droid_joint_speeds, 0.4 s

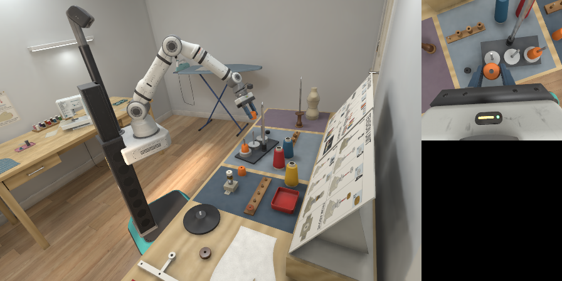R joints 33 37 97 134 -33 85, 550 -423 966, 8 -52 -85, -99 -14 0, 38. Torso joints 514. Base. Camera -280 -1284 1493, 46 75 -48, 80 -58 -15

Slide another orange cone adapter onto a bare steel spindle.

[0.00, 0.03, 0.03, -0.07, 0.06, 0.04, 0.99, 0.000, 0.001, 0.000, 0.000]
